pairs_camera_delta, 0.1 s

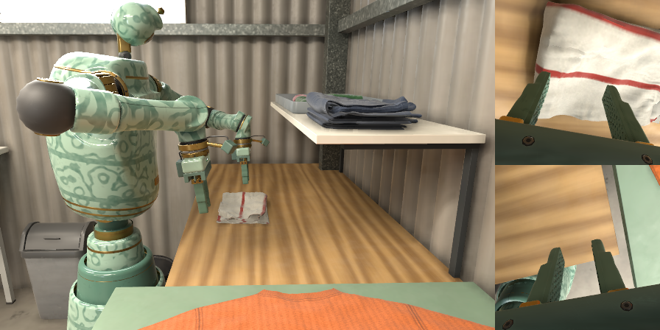R -101 93 871, 14 96 23, -2 23 -97, 32. L -6 53 1392, 8 99 12, -4 13 -99, 59. Base. Camera 1229, 0 -97 -23

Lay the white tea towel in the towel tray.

R: position x=+0 y=+0 z=+0 rotation rx=-0.1 ry=+0.0 rz=+0.0 | L: position x=-8 y=-4 z=+35 rotation rx=-1.5 ry=+0.5 rz=+0.1 grip=+3 | base forward=+0 left=+0 turn_left=+0.0
